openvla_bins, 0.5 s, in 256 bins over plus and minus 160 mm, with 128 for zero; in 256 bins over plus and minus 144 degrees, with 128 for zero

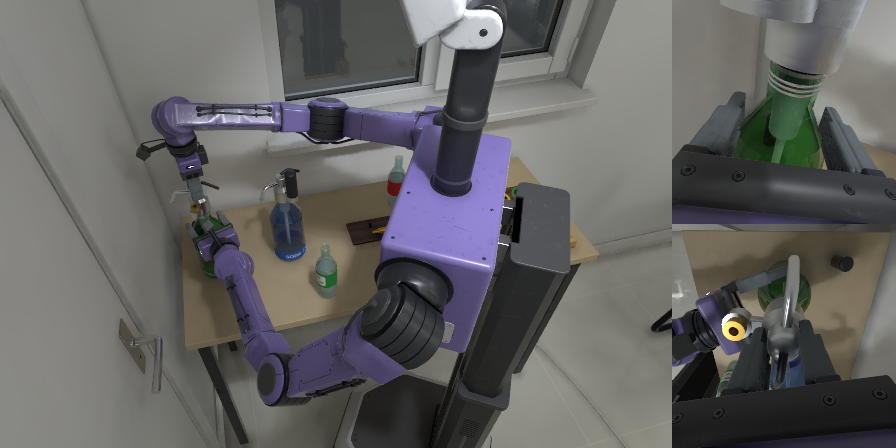R -345 -83 1164, 1 70 71, -42 -64 64, 31. L -347 -2 1254, -52 -50 69, 85 -39 36, 74. Base. Camera 1075, -2 -70 -72

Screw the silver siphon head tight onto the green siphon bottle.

128 133 133 128 128 128 1 128 128 128 128 128 128 175 128 128 128
